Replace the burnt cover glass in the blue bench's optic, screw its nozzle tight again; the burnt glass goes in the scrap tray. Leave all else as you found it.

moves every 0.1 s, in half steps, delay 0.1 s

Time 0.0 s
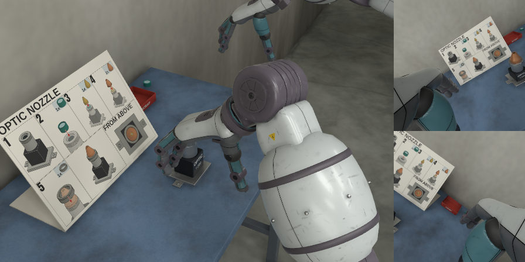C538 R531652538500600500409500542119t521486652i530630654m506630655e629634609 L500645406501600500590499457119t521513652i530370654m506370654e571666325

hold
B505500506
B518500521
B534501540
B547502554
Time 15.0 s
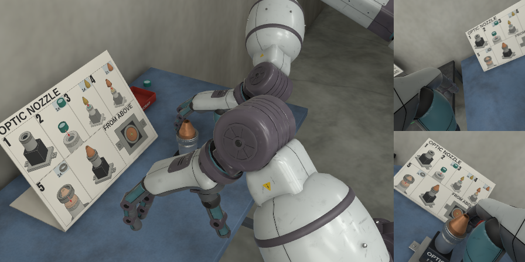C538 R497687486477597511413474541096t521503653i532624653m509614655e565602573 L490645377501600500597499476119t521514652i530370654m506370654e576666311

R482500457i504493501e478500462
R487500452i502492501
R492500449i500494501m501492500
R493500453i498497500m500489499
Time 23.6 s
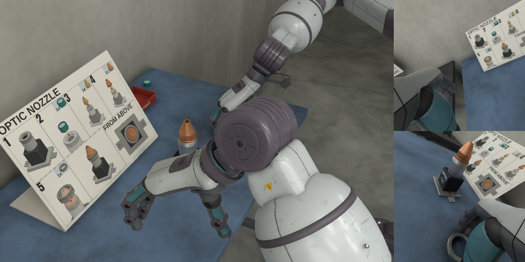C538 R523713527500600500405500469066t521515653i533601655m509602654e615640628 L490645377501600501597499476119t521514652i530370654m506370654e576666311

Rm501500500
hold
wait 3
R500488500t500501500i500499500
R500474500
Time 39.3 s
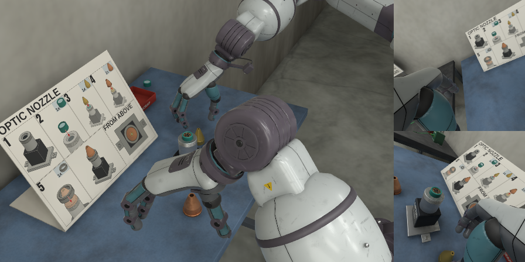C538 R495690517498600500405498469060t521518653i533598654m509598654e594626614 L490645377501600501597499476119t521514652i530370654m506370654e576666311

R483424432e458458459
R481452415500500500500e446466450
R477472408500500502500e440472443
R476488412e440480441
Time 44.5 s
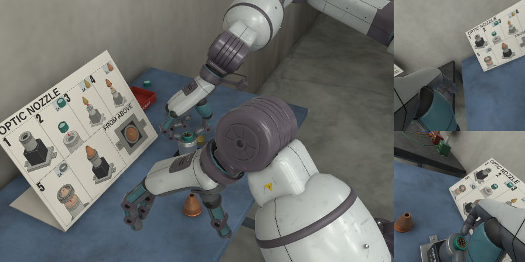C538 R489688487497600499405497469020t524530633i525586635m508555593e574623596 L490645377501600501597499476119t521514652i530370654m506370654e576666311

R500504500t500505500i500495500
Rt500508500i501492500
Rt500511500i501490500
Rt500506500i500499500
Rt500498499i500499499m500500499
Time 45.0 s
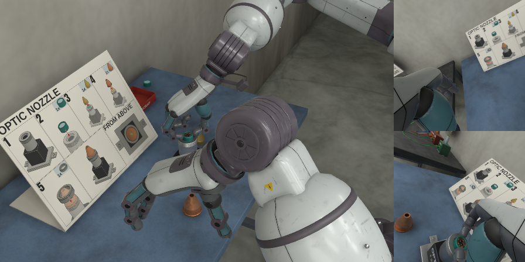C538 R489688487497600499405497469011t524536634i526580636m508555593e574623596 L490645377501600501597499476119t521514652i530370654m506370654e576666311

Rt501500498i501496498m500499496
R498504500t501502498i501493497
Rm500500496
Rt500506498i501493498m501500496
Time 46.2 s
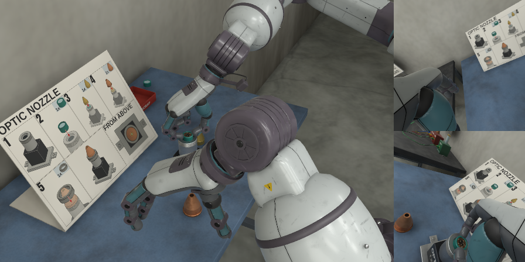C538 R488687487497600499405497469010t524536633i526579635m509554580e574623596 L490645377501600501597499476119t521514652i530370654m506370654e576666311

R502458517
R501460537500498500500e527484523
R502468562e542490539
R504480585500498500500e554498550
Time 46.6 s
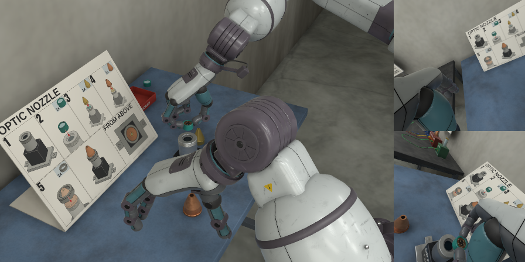C538 R489679494497600499405497468011t524536633i526579635m509556579e579620600 L490645377501600501597499476119t521514652i530370654m506370654e576666311

R508490598498496500500e562512558
R506496606e568518561
R504500612500496498500e568524559
R502500613500496498500e568520553
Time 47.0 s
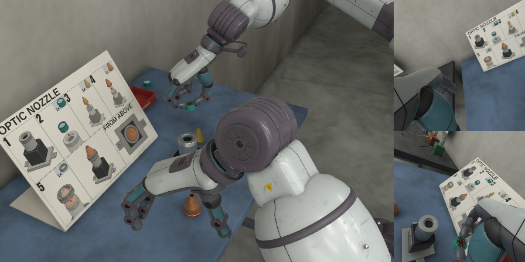C538 R490678515497600499406497466011t524536633i526579635m509556579e592623612 L490645377501600501597500476119t521514652i530370654m506370654e576666311

R498500613500496500500e560520543
R486500610500496500500e555518538
R473500607500496500500e537518525
R458502601500496498500e521516515
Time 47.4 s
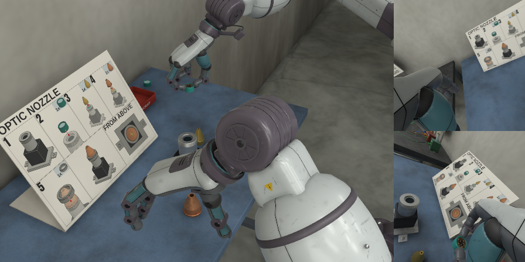C538 R488678534497600499407497463011t524536633i526579635m509556579e601626619 L490645377501600501597500476119t521514652i530370654m506370654e576666311

R442500595
R429500584502496500500
R415500572502496500500
R406500560500496500500e449508472
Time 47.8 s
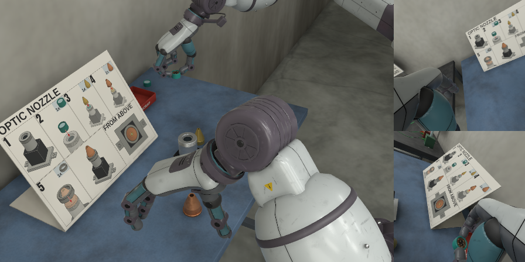C538 R474678554498600499408497460011t524536633i526579635m509556579e600631619 L490645377501600500597499476119t521514652i530370654m506370654e576666311

R400500550500498500500e437506461
R397504543501496502500e433512455
R396512541e424516447
R404532539501496502500
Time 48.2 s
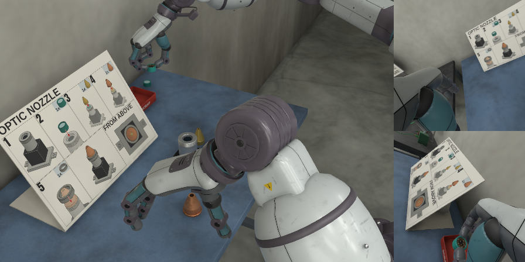C538 R454679564498600498410497458011t524536633i526579635m509556579e586633610 L490645377501600500597499476119t521514652i530370654m506370654e576667311

R416554534
R437578524502498500500
R457586515e468540472
R478580507
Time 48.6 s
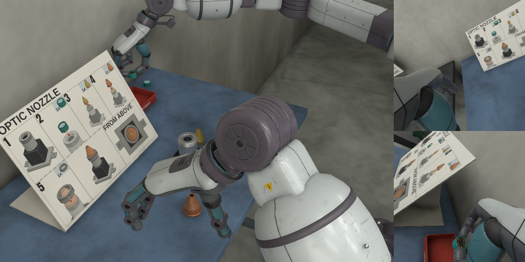C538 R441690569499600498410498456011t524536633i526579635m509556579e577639603 L490645377501600500597499476119t521514652i530370654m506370654e576666311

R493566503
R500544500
hold
hold
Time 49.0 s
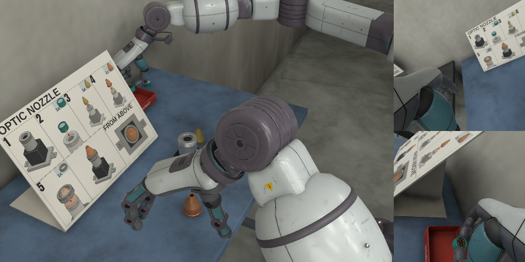C538 R439702570498600499410498456011t524536633i526579635m509556579e574646601 L490645377501600500597499476119t521514652i530370654m506370654e576666311

hold
R500500500
R500504500
R504520501
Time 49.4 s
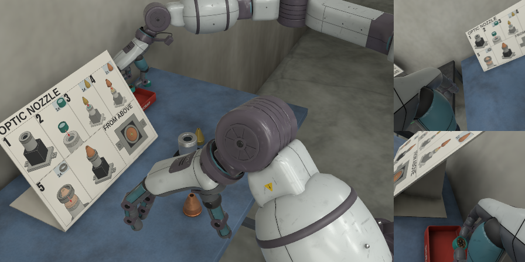C538 R439702570498600499410497456011t524536633i526579635m509556579e575646601 L490645377501600501597499476119t521514652i530370654m506370654e576666311

R506536501
R505546503500500502500
R501544502e503516505
R502540500
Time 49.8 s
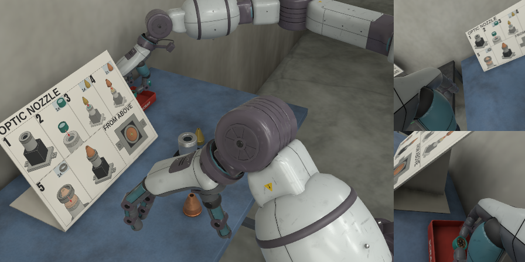C538 R440710570497600499410497456011t524536633i526579635m509556579e576650602 L490645377501600501597499476119t521514652i530370654m506370654e576666311

R500532498
R500524498
R500520500
hold
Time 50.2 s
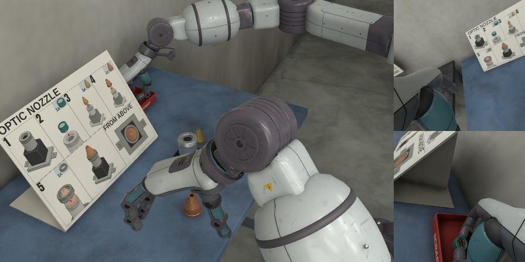C538 R440715570497600498410497456011t524536633i526579635m509556579e575652602 L490645377501600501597499476119t521514652i530370654m506370654e576666311

hold
hold
R500500500500498500500t501504499i501495498
Rt500501500i500498500
Rt500499500i500501500
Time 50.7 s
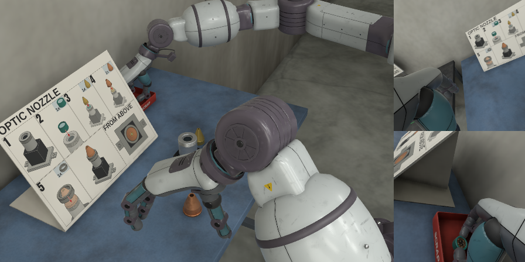C538 R440716570497600498411496455012t525535633i526579635m509556579e575653602 L490645377501600501597499476119t521514652i530370654m506370654e576666311

hold
Rt500499499
R500498500t500499500i500501500
R500490500t500496501i500503500
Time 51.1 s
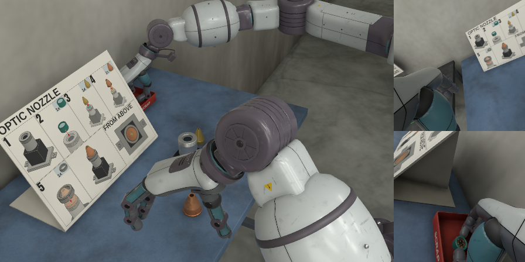C538 R440716570497600498411496455014t525534633i526580635m509556579e575653602 L490645377501600501597499476119t521514652i530370654m506370654e576666311

R500476500t500493500i499508499m500499504
R501462502t500494501i499507500m500498508
R501450504500502500500t500497500m500498509
R503440513500504500500m500500507e505464505
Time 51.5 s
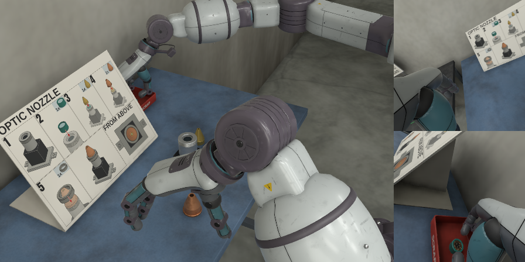C538 R440709570497600498410496456024t524527634i525588635m509554587e576650602 L490645377501600501597499476119t521514652i530370654m506370654e576666311

R506436526500506500500m500500506
R511438550500508500500
R518450570500510498500
R521472591500512498500e531484526
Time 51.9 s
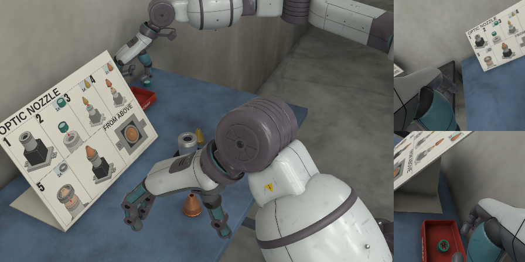C538 R443697579497600499408497461024t524527633i525588635m509554592e579644605 L490645377501600501597499476119t521514652i530370654m506370654e576666311

R522490598500510500500e528496527
R523512594500510500500e531504526
R518526578500508500500
R512532552500506500500
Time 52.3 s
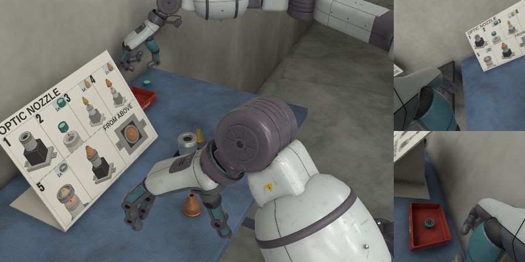C538 R447698597497600499406497467024t524527633i525588635m509554592e585644610 L490645377501600501597499476119t521514652i530370654m506370654e576666311

R506538528500504500500
R502526509
hold
hold
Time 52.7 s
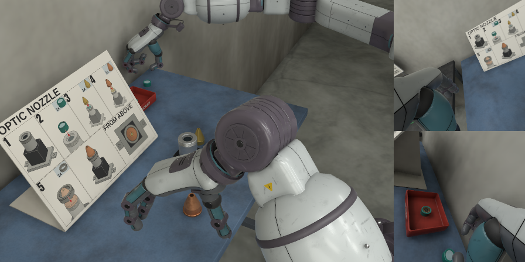C538 R447704601497600499405497469024t524527633i525588635m509554592e586647611 L490645377501600501597499476119t521514652i530370654m506370654e576666311

hold
hold
R501514502
R505530505
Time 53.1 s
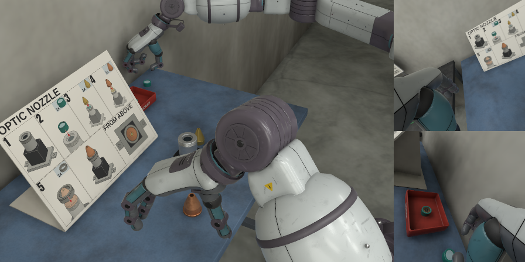C538 R448704601497600499405497469024t524527633i525588635m509554592e586647611 L490645377501600501597499476119t521514652i530370654m506370654e576666311

R506542508
R505544505
R503542503e498514501
R502536500
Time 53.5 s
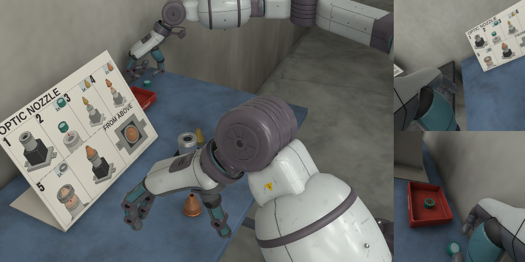C538 R449712602497600499405497469024t524527633i525588635m509554592e587651612 L490645377501600501597499476119t521514652i530370654m506370654e576666311

R500528500
R498520500
R500512500
hold
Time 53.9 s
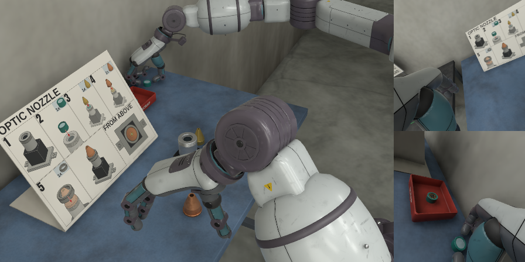C538 R449717602497600499405497469024t524527633i525588635m509554592e587653612 L490645377501600501597499476119t521514652i530370654m506370654e576666311

hold
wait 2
R500502500
R500504500
R500508500
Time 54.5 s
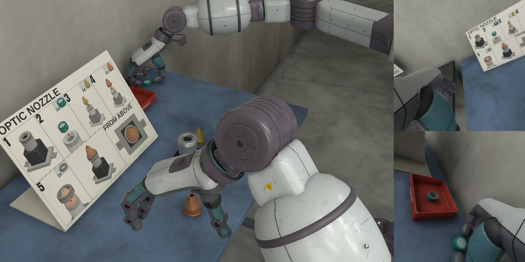C538 R449717602497600499405497469024t524527633i525588635m509554592e587653612 L490645377501600501597499476119t521514652i530370654m506370654e576666311

R500508500
R500510500
R500508500
R500500500t500501500
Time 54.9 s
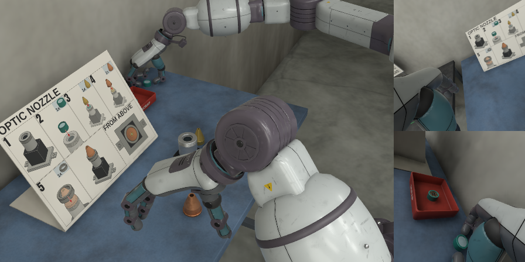C538 R449718602497600499405497469024t524527633i525588635m509554592e587654612 L490645377501600501597499476119t521514652i530370654m506370654e576666311

hold
hold
hold
hold
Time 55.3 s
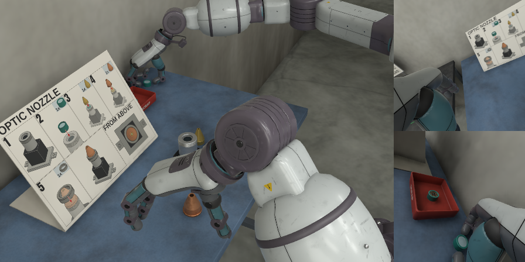C538 R449718602497600499405497469023t524528633i525588635m509554592e587654612 L490645377501600501597499476119t521514652i530370654m506370654e576666311

hold
R500496500t499503500i500496500
R500494500t500505500i501495500
R500494500i501495500
Ri500495500
Rt500502500i500495500
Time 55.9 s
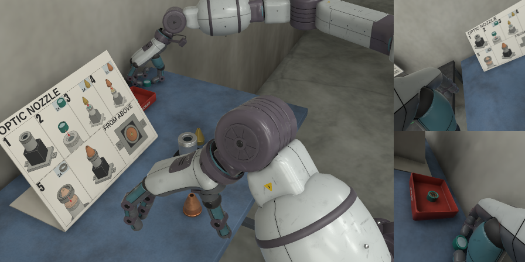C538 R449717602497600499405497469016t524532633i526583635m509554592e587654612 L490645377501600501597499476119t521514652i530370654m506370654e576666311

Rt500502500i501495500
Rt500503500i501495500
Rt500499499i500499499
Rt500502498i500497498m500500498
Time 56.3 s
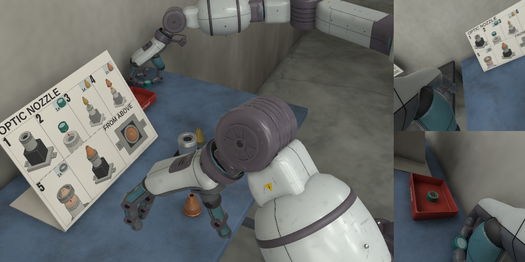C538 R449717602497600499405497469012t524534633i526579636m509554592e587654612 L490645377501600501597499476119t521514652i530370654m506370654e576666311

R500498500t501505498i501495497m500499496
R500486500t500506498
R500472500t500506499i501493498m500500496
R500456500m500500496
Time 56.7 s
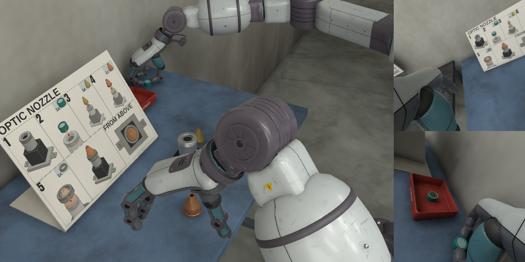C538 R449716602497600499405497469010t525535632i526578635m509553589e587653612 L490645377501600501597499476119t521514652i530370654m506370654e576666311

R500444500m500500496
R500428500m500500496e502464500
R500416498e500456500
R504402491m500500496e506448501
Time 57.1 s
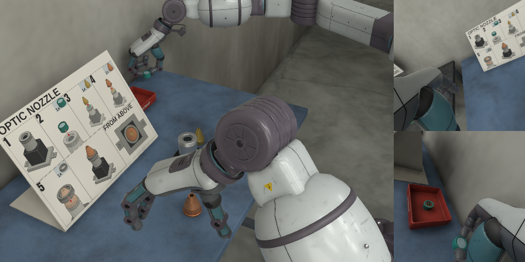C538 R449704602497600499405496469010t524535633i526578635m509554583e588646612 L490645377501600501597499476119t521514652i530370654m506370654e576666311

R512398482500500498500
R526398467
R540410452m500502498
R555438435
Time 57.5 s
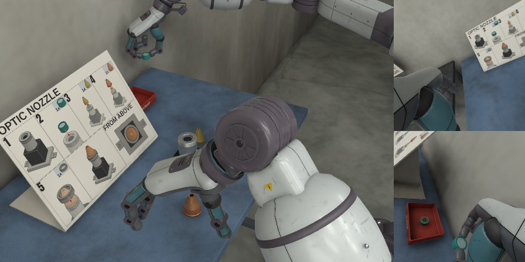C538 R452684597497600499405497469010t524535633i526578635m509554580e592637615 L490645377501600501597499476119t521514652i530370654m506370654e576666311

R564462421e550474530
R570486412e553478529 Le498502501
R571496410e549484526
R569496407e542484522
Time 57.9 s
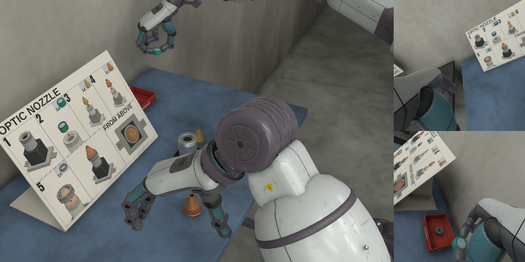C538 R464677584497600500405497469011t524535633i526578635m509556579e599634619 L490646377501600501597499476119t521514652i530370654m506370654e575667311

R572504406e533490516
R566502405e526492512
R558500401e515490506
R553500397e500488498
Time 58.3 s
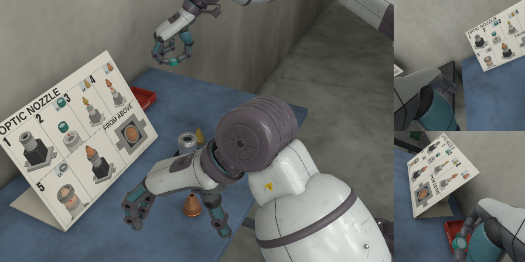C538 R477677565497600500405497469011t524535633i526578635m509556579e607631623 L490645377501600501597499476119t521514652i530370654m506370654e576666311

R546500394e490482491
R538500390
R531500388
R521500386e457484473
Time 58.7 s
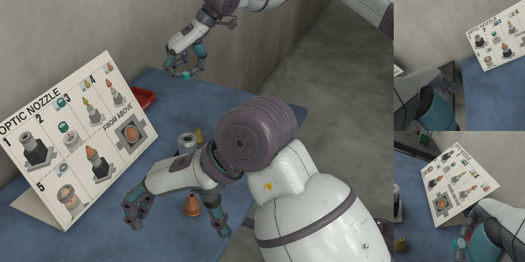C538 R487677545497600500405497469011t524535633i526578635m509556579e606628622 L490645377501600501597499476119t521514652i530370654m506370654e576666311

R513500386e449476465
R507502384e442478459
R501498385e435478452
R496500386e431480445
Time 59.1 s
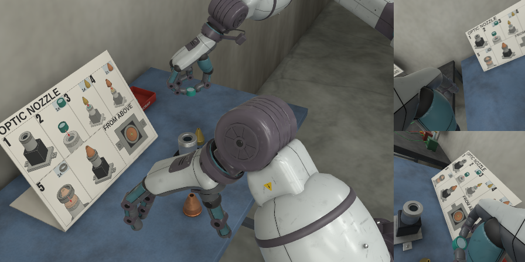C538 R490677519497600499405497469011t524535633i526578635m509556579e592623613 L490645377501600500597499476119t521514652i530370654m506370654e576666311

R493500389
R493504400
R494506412t501506497e446490448
R496514429
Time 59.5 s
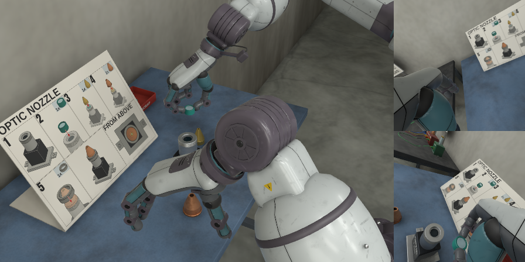C538 R489677500497600500405497469011t524535633i526578635m509556579e582621604 L490645377501600500597499476119t521514652i530370654m506370654e576666311

R498520446
R498524467
R500524484
R501518496
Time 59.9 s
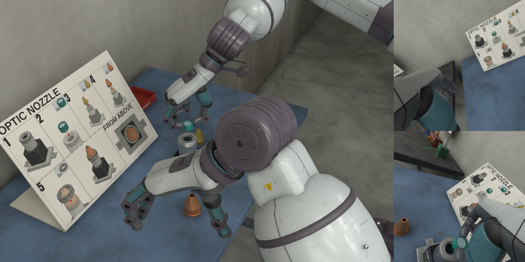C538 R489681488497600499405497469011t525536633i526578635m509556579e575621597 L490645377501600500597499476119t521514652i530370654m506370654e576666311

hold
R500500500
hold
hold
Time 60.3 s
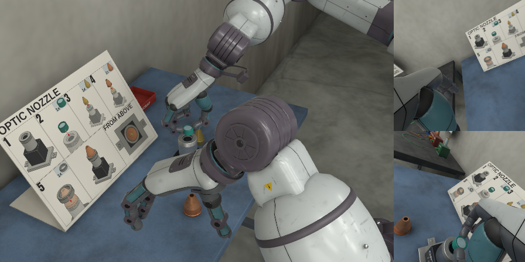C538 R489683487497600499405497469011t525536633i526578635m509556579e574622596 L490645377501600501597499476119t521514652i530370654m506370654e576666311

R498502500
R496506499
R496510499
R498510500
R500510500
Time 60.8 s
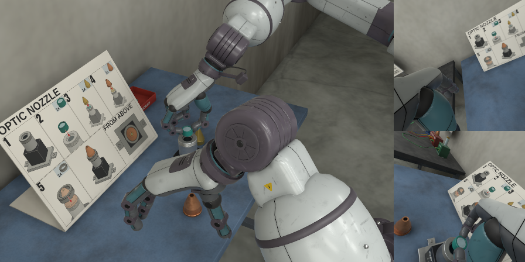C538 R488684487497600499405497469011t525536633i526578635m509556579e574623596 L490645377501600501597499476119t521514652i530370654m506370654e576666311

R500510500
R500512500e499498498
R500512500
R500510500
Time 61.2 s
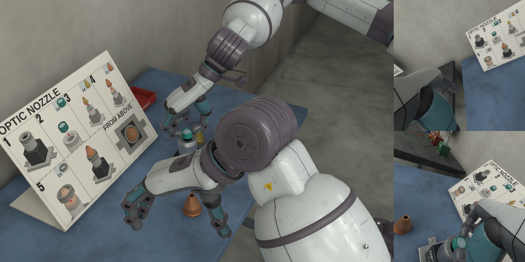C538 R488686487497600499405497469011t525536633i526578635m509556579e574623596 L490645377501600501597499476119t521514652i530370654m506370654e576666311

R502512500
R500510502
R500512502
R500510500
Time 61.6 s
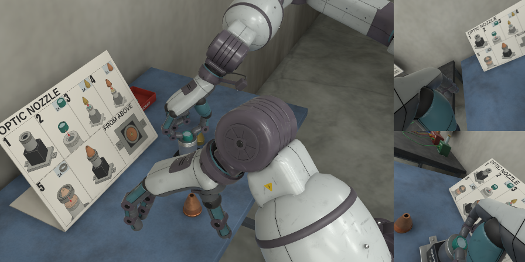C538 R488688488497600499405497469011t525536633i526578635m509556579e574624596 L490645377501600501597499476119t521514652i530370654m506370654e576666311

R500500500
hold
hold
hold
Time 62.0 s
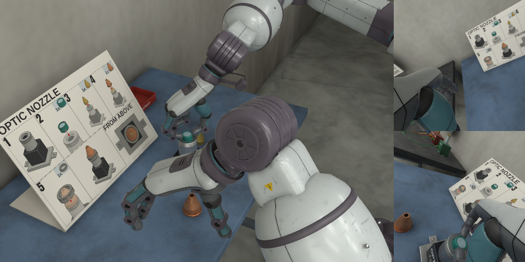C538 R488688488497600499405497469011t525536633i526578635m509556579e574625597 L490645377501600501597499476119t521514652i530370654m506370654e576666311

R500500498
hold
Rt500504499i501494498
Rt500502499i500498499
Rt500499500i500501500
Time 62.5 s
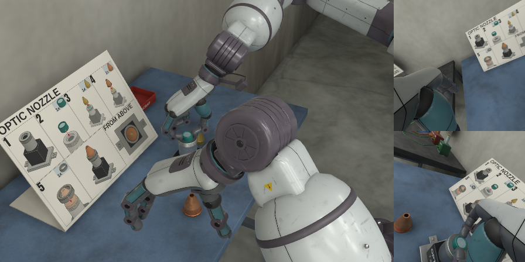C538 R488688487497600499405497469011t525536633i526578635m509556579e573624596 L490645377501600501597499476119t521514652i530370654m506370654e576666311

hold
Rt500499500
Rt500499500i500501500
R500500500t500497500i499503500
